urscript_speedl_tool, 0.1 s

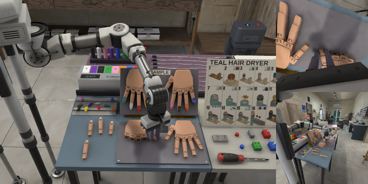R 80 780 655, 0 100 0, -87 0 -49, 20. Base. Camera 1665, 1 64 77, 100 -2 0

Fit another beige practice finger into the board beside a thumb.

speedl(in_tool([-0.034, 0.047, -0.100, -0.01, 0.01, 0.08]), a=5)
rq_move(197)
set_base([0.000, 0.000, 0.00])
